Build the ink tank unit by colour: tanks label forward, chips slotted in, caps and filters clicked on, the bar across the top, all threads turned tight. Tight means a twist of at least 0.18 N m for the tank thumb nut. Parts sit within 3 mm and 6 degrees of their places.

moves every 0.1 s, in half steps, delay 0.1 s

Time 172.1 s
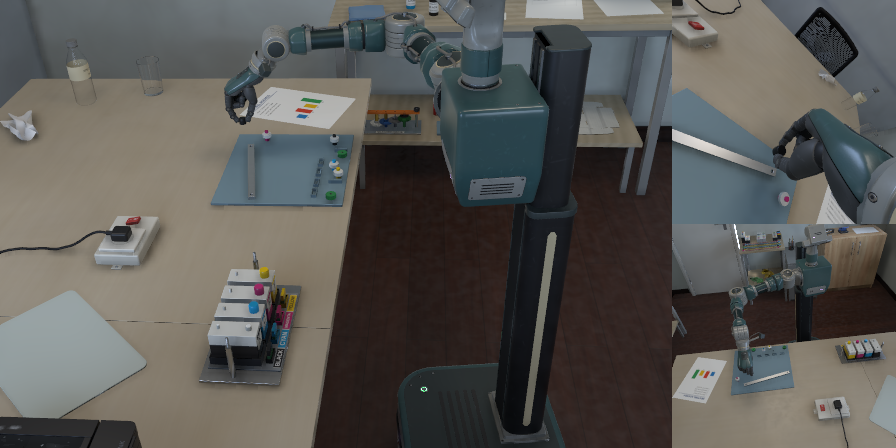C534 R429719694501600501400500503003t515535624i516563625m507544567r491540559l479540553e536669698

R517494361500490500500m500500497l500501499
R517496361498490501500m500501498r499501499l500501499
R517498361497490499500
R517498361499490498500
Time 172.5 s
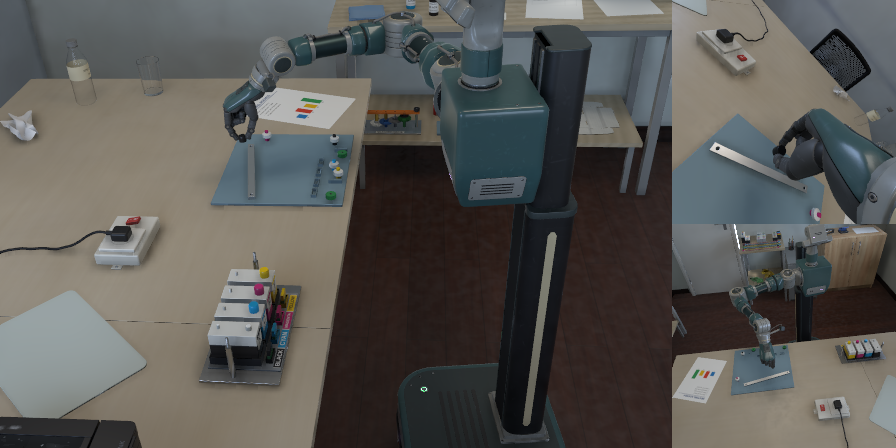C534 R433717662500600501400500495004t515535624i516563625m507544563r490541557l478541551e532669697

R517498361500490500500r500502499l500501500
R517500361500490500500e438514473
R518500363499490498500e434512469
R518498363499490498500e426514459
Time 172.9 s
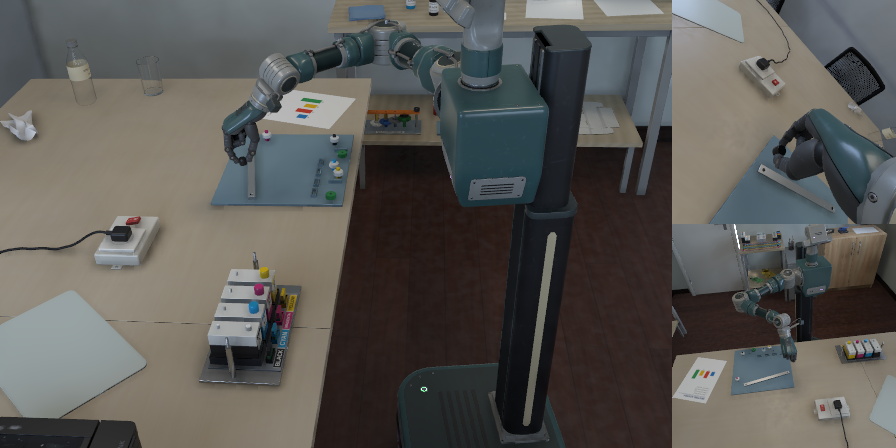C534 R435717636500600501401500489004t515535624i516563625m507545563r490543556l478542551e522672693

R518500363500490500500e420516449
R516498362500490500500
R516498362498492501500
R518500363500492500500
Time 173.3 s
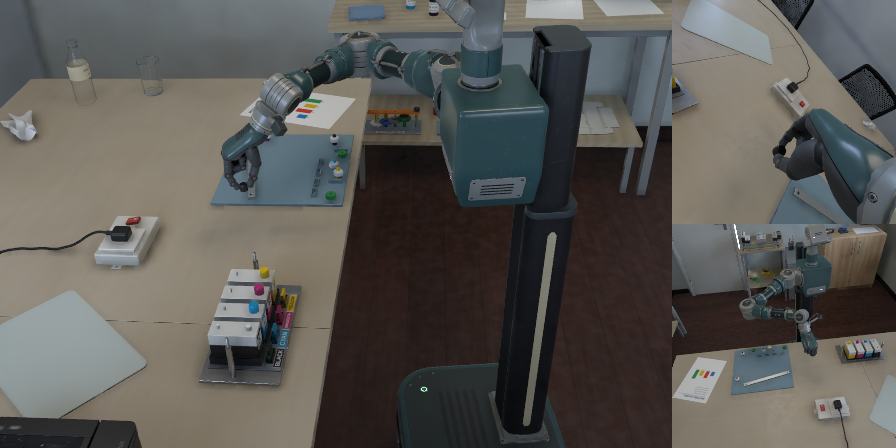C534 R438717604500600501402501481004t515535624i516563625m507545563r490543556l478542551e501676679

R518500363500490500500
R517498364500490500500e426506406
R517498364500490500500
R518498363500490500500
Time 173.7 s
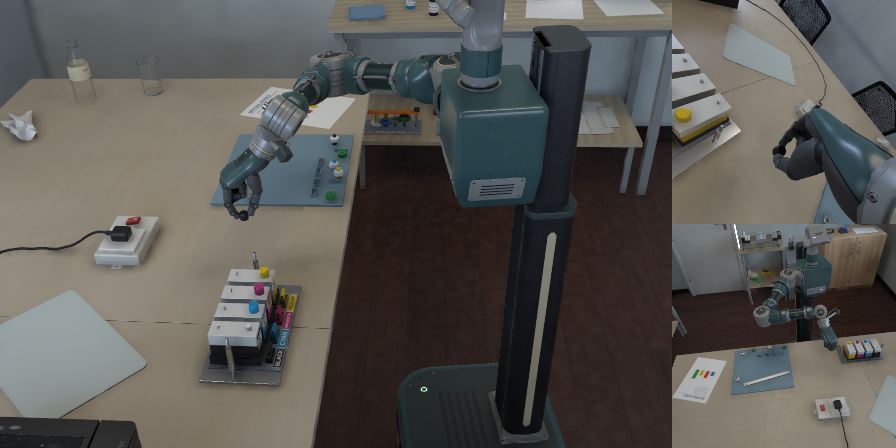C534 R441717579500600501403501476004t515535624i516563625m507545563r490543556l478542551e488678664

R517500361498490501500
R516498362499492503500e457502380
R517500364499492503500e466496379
R517500364500490500500e475494376
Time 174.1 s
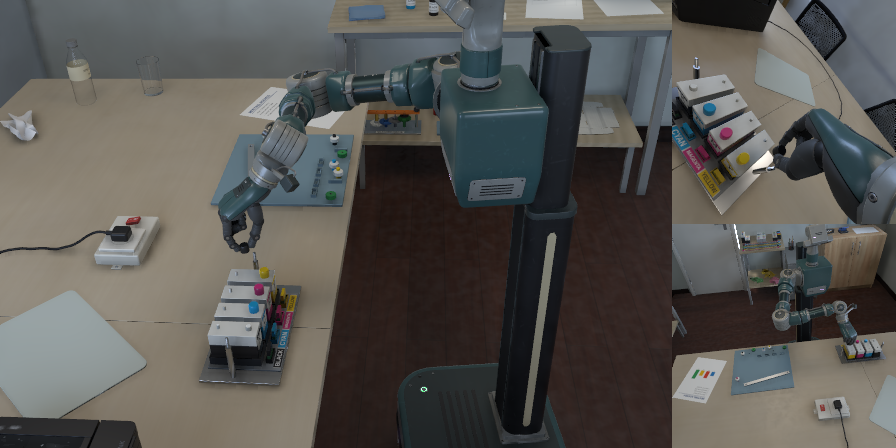C534 R444717546500600501405500469004t515535624i516563625m507545563r490543556l478542551e475679633

R517500364500490500500e486498374
R516500367498490501500e496498376
R516506378498492501500e503494392
R512514401498494501500e505478412
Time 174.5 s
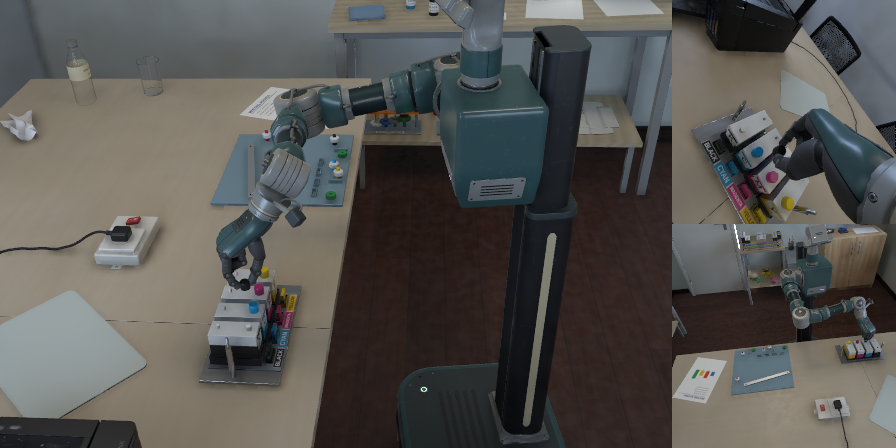C534 R447717518500600501408501462004t515535624i516563625m507545563r490543556l478542551e473678607

R507526440498496501500e505488449
R502530476t503515495i502483494e504504479
R501524497
hold
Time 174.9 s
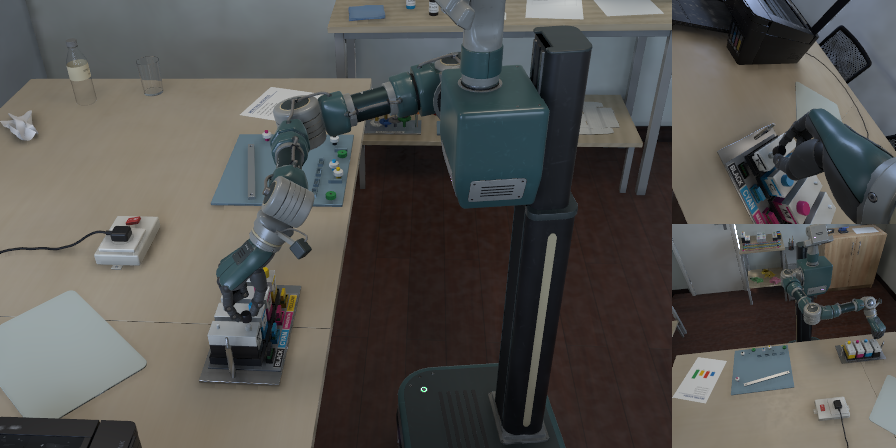C534 R449722506500600501408500460004t516535624i516563625m507545563r490543556l478542551e474677600

R503500501501500502500
hold
hold
Rt500515495
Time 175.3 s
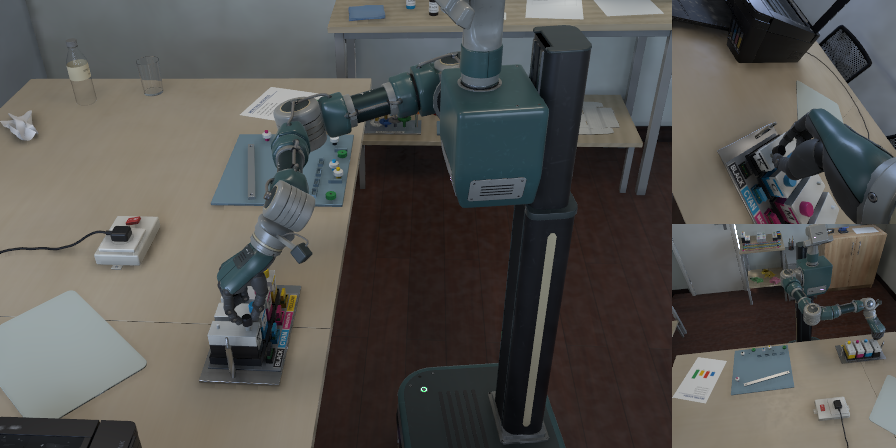C534 R449723506499600501408500460004t517534624i516562625m507545563r490543556l478542551e474677600

hold
R502500503
hold
hold
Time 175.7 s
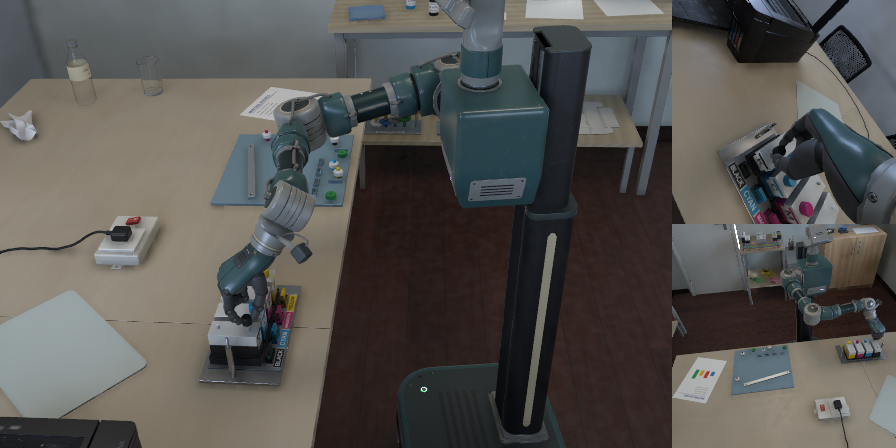C534 R449723507499600501408500460004t516534624i516562625m507545563r490543556l478542551e474677600

R501500502
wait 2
R502500499
R504504500502500503500
R504506500503500505500
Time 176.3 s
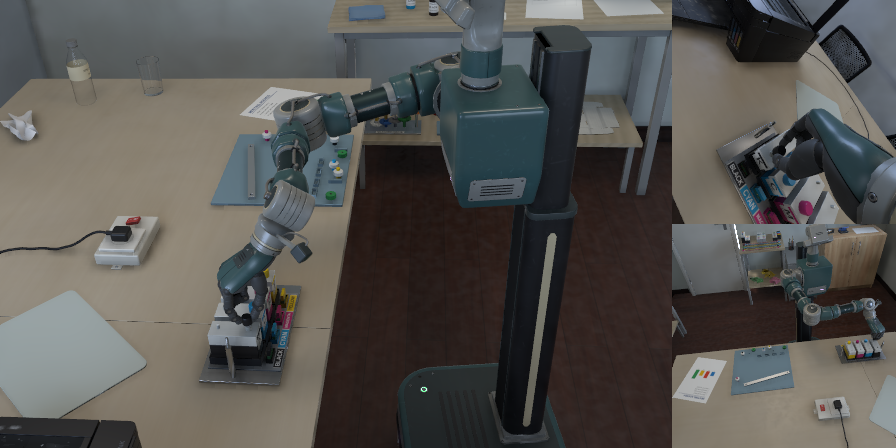C534 R448723507499600501408500460004t516534624i516562625m507545563r490543556l478542551e474677601

R504508500
R503510498
R502512499
R502510499
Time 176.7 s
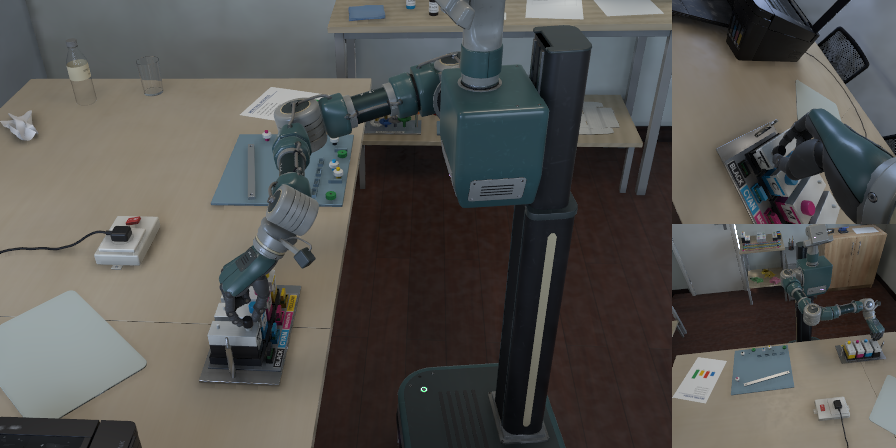C534 R449725507497600503408498460004t516534624i516562625m507545563r490543556l478542551e475678600

R503506501
R503504501
hold
Rt500515495
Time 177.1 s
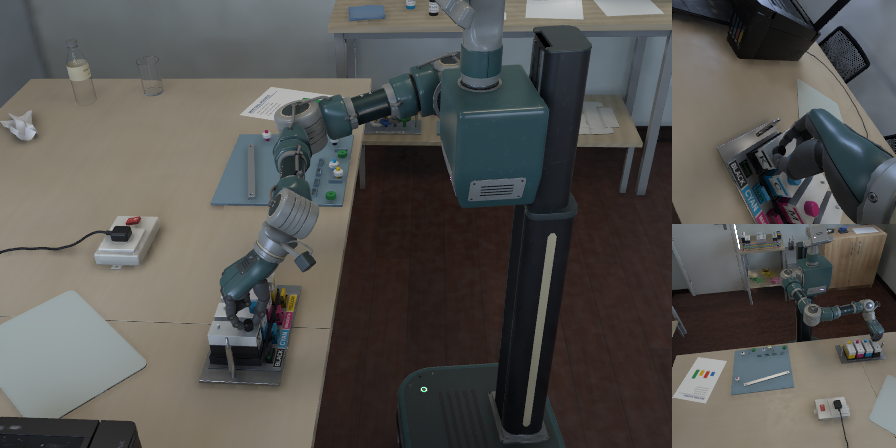C534 R449727507497600502408498460004t516534624i516562625m507545563r490543556l478542551e475679600

hold
hold
Rt500508498i501491498
Rt501500500i500499500
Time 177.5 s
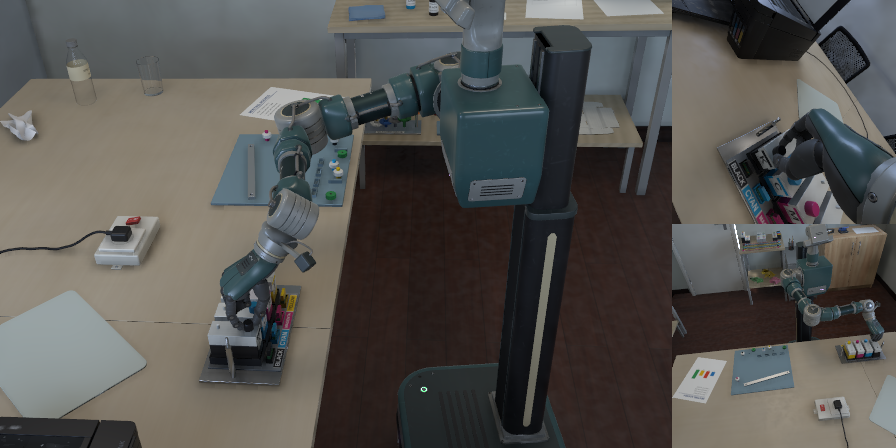C534 R449727507497600502408498460004t516534624i516562625m507545563r490543556l478542551e475679600

Rt500499500i500501500
Rt500499500i500501500
Rt500498500i500502500
hold
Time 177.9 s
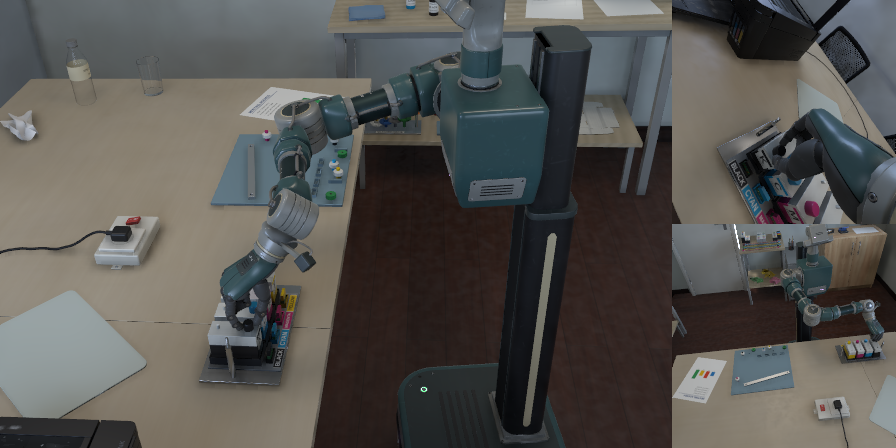C534 R449727507497600503408498460007t516532624i515565625m507545563r490543556l478542551e475679600

hold
Rt500498500m500499503r500498502l500499502
R502494499t499497500m500500506r500499504
R502484499m500499504r500497504l501498505
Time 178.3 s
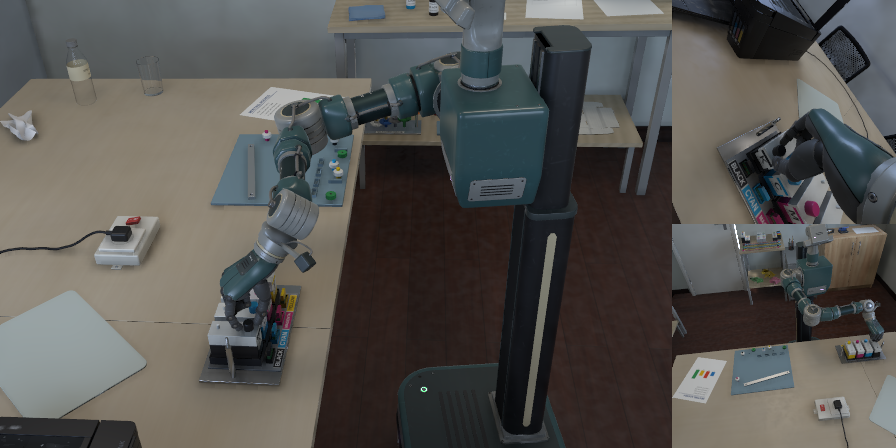C534 R449727507497600503408498460010t516530624i515566625m507544565r490542557l478541552e475679600

R502476499t499505500i500495500m499500508r500499508l501498507
R503476501t499505500
R503484501t500505500i500495500
R500492500t500504500i500494500
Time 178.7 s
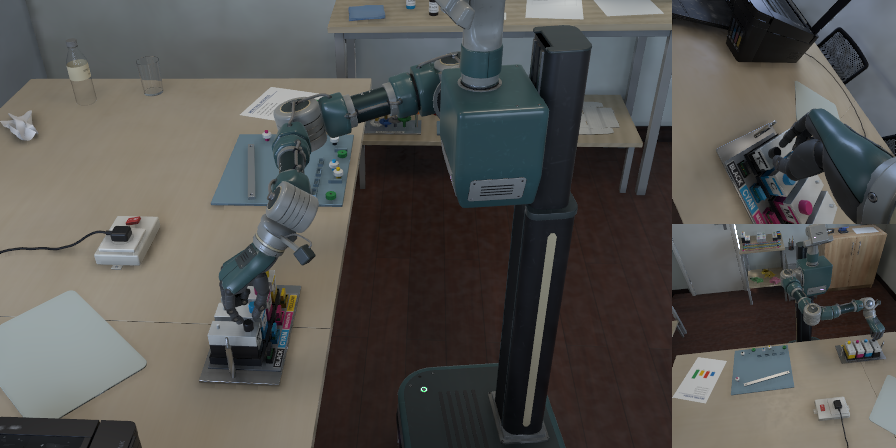C534 R449722507497600502408498460004t515533624i515561626m506544574r490540566l479539559e474677600

Rt500504500i501494500
Rt500504500i501494500
Rt500504500i501494500
R503502501t500504500i501495500
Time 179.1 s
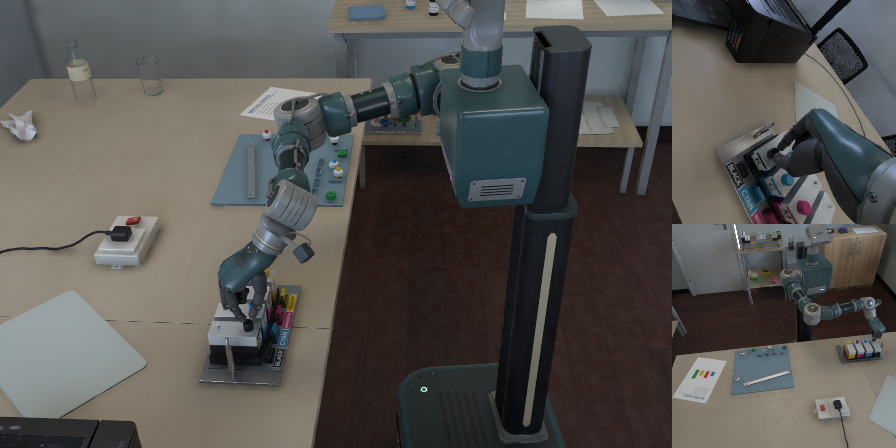C534 R449722507497600502408498460000t515538624i516555626m506544574r490541566l479539559e474677600

R503506501t500504500
R503514501t500502499i500496499
R502518499t501508497i501490497m500500499r500500499l500500499
R503520501m500500497r500500497l501500497
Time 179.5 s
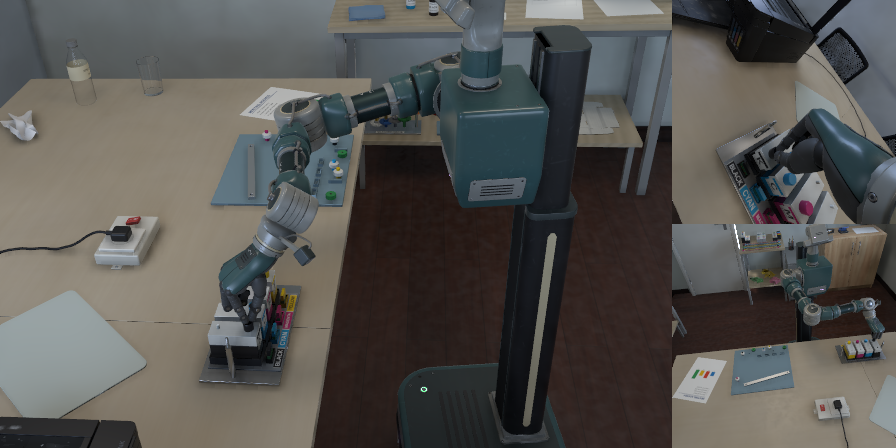C534 R449724507497600502408498460000t515540624i517551626m506544574r490541566l479539559e474678600

R503526501t500505499i501495498
R504532502t500507498i501492497m500500497r500500497
R504534502t501513496i502486495m501500497r500500497l500500498
Rt502517493i503481492m501500497l500500498
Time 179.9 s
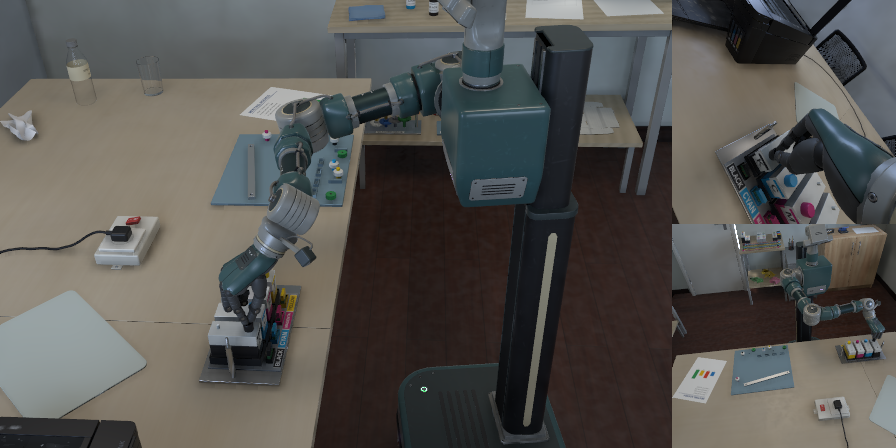C534 R448724507496600501409496460000t515541624i517551626m506544570r490540562l479539557e475678600

Rt502514495i503484494m500500497r500500497l500500498
Rt501508497i502490496m500500497l500501498
Rt500507498i501492497m500500499r500501499l500501499
R504524502503500498500l500501500e500504504
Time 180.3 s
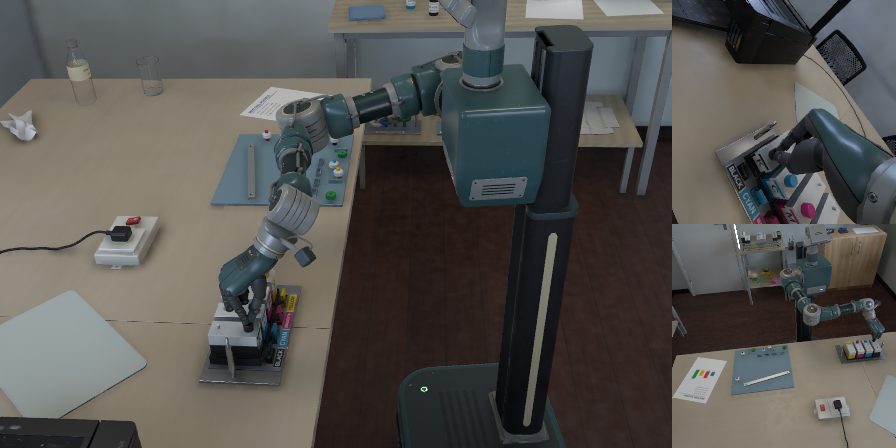C534 R448724507495600501408496460000t515540624i517550625m506544566r490541559l479540554e475679600

R504508502500500500500m500500502r500501501l500500501e498494504
R502488508t501506498i501494498
R502468520t501499499i500502500m500500504r500500502l501499502
R499460551t500491500i498511500m500500505r500499505l500499504
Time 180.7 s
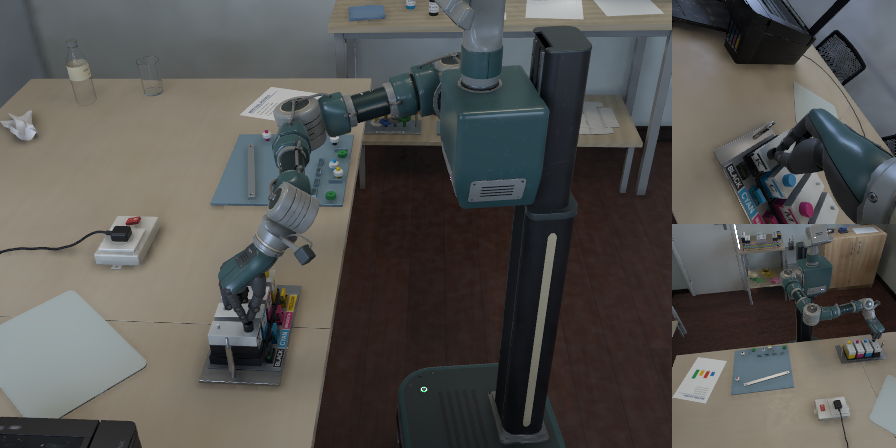C534 R448721508496600501408496460000t515540624i517551626m507544569r490541560l479540555e474676602

R496472594t500488500i498514500m500500505l500499504
R496486627499500498500r500499504l500500503e495494625
R499496636t500495500e506496639
R504498636
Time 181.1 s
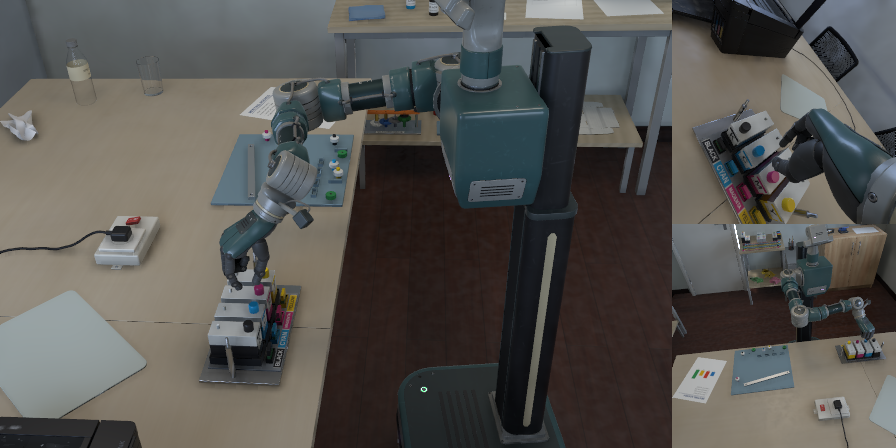C534 R447717532496600500408496460011t515529624i515564625m507544574r491540566l479539559e473675626

R507500634
R510500635
R515500634502500496500e553492629
R520502631e564488625
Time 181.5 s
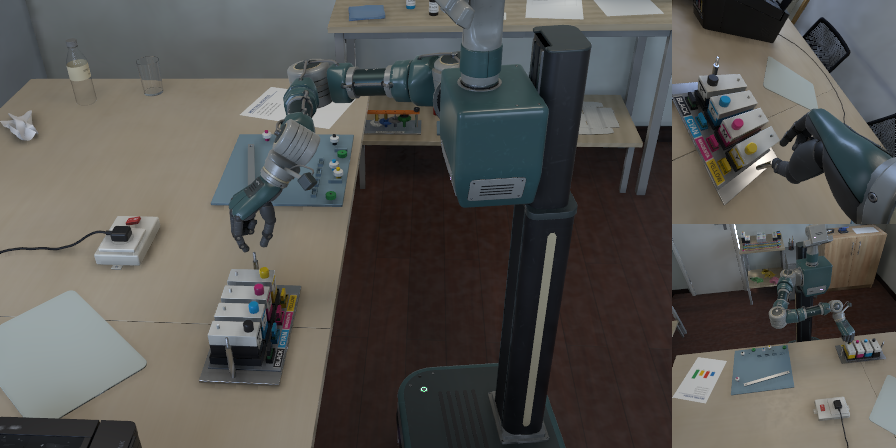C534 R449717557496600500408496460011t515528624i515565626m507544574r491540566l479539559e479676647

R523500630e578492621
R528502629e592492618
R530500630e607484614
R534500628501498497500
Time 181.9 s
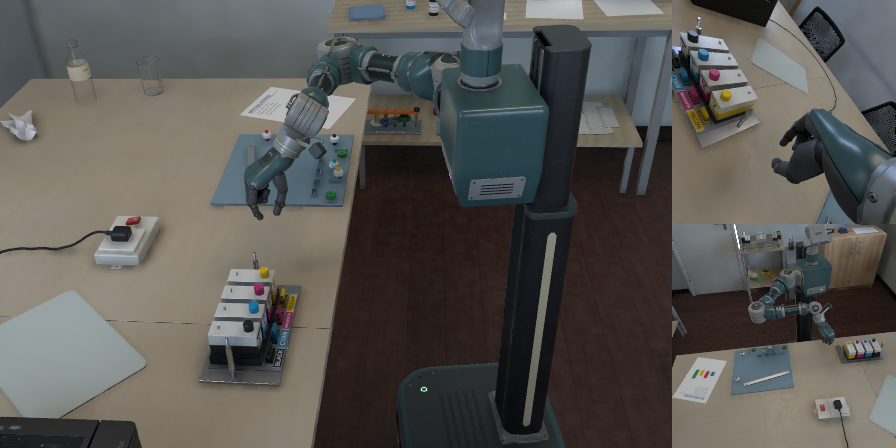C534 R455718589497600500408498460011t515528624i515565626m507544574r491540566l479539559e501672679

R538498628
R542498626
R546500626
R550500624
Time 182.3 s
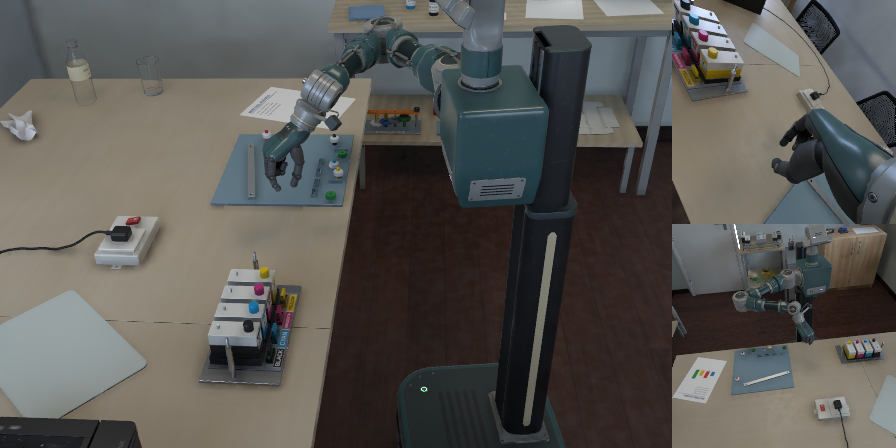C534 R462718613498600500409498459011t515528624i515565626m507544574r491540566l479539559e523670693

R553500622501502497500
R557502620
R561506619
R564512616e646466486
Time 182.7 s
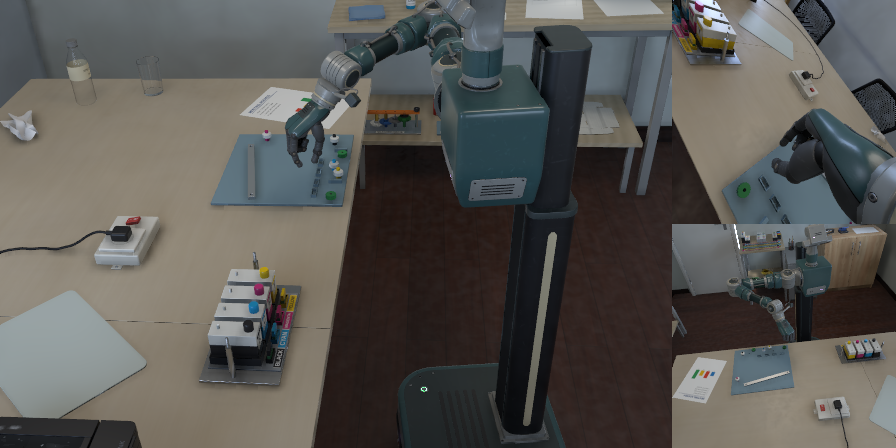C534 R475718642500600500409500459011t515528624i515565626m507544574r491540566l479539559e564661700

R566524612e629470475
R559542600e602478474
R550562580
R533568550
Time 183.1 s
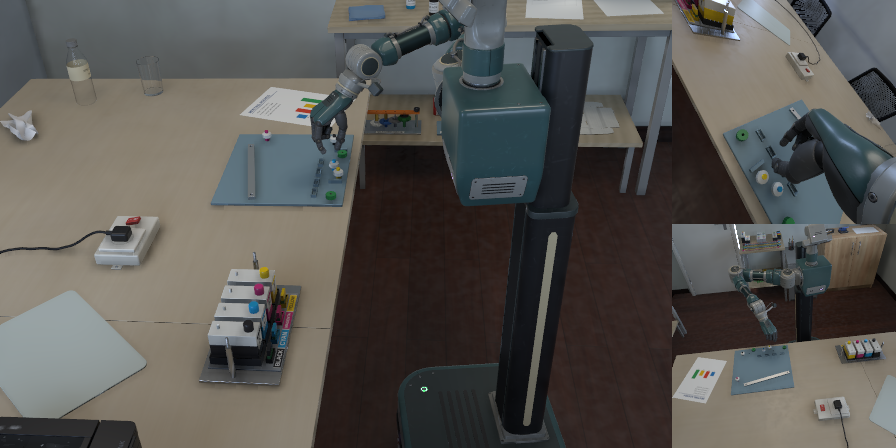C534 R487725661500600500409500459011t515528624i515565626m507544574r491540566l479539559e583657696

R516560523
R503540505
R501518497
hold
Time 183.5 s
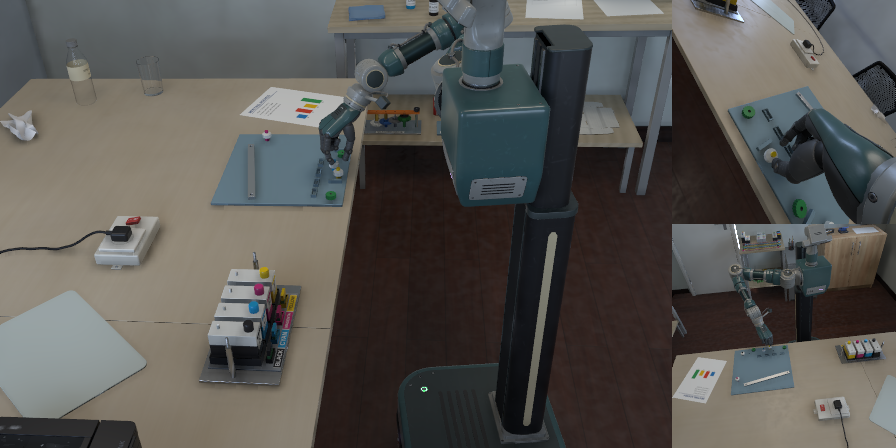C534 R490736666500600500409500459011t515528624i515565626m507544574r491540566l479539559e585655695

hold
R499498498
R497504499
R496512498502500499500
R496518498
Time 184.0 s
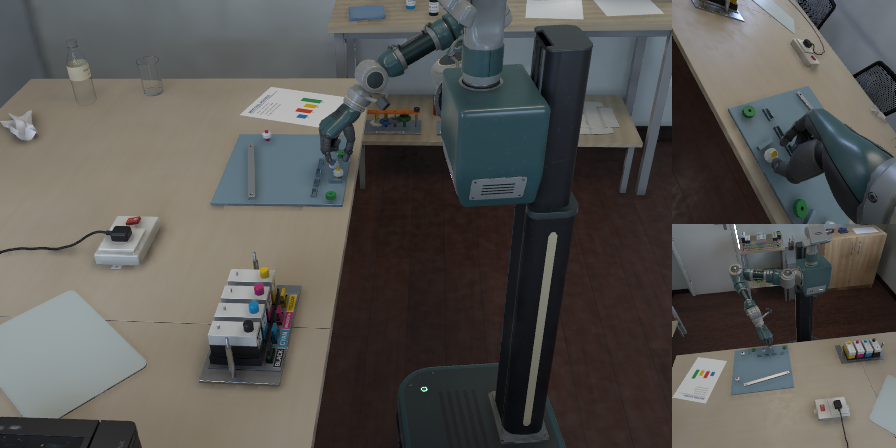C534 R490736667500600501409500459011t515528624i515565626m507544574r491540566l479539559e585655696

R499520498
R501518497t500505500i501494500
R501512497
R501506497t500505500i501494500
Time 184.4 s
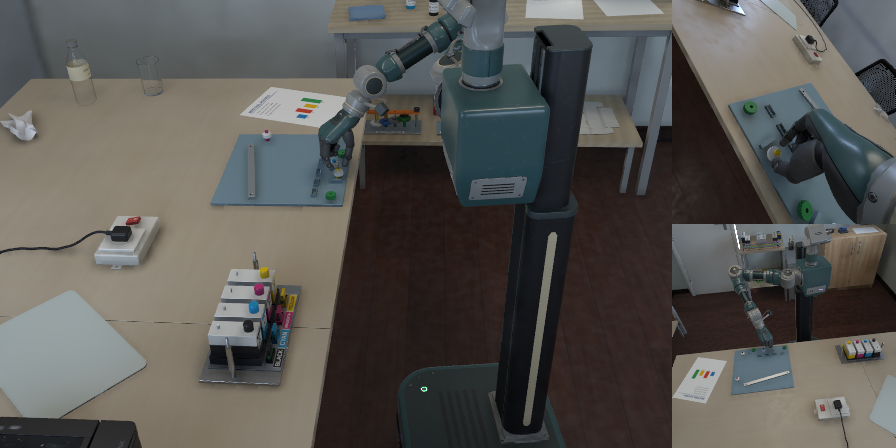C534 R490740667501600501409501459008t515530624i515562626m507544574r491540566l479539559e582656697

Rt500504500i501494500
Rt500504500i500495500
Rt500504500i500494500
Rt500503499i500496498
